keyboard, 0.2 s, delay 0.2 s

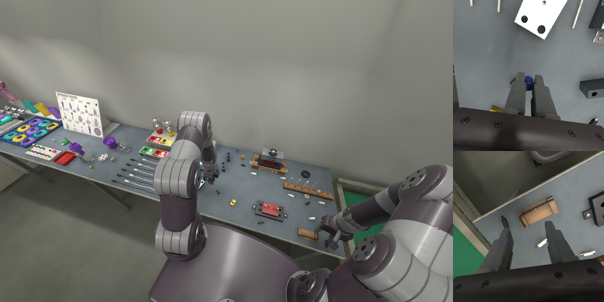R 426 739 158, -1 100 0, -84 -1 55, 50. L -86 780 441, -1 100 0, 28 0 96, 15. Base. Camera 869, 0 76 65, 100 0 0

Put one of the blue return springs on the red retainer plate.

L> d51 r5 s23 x15
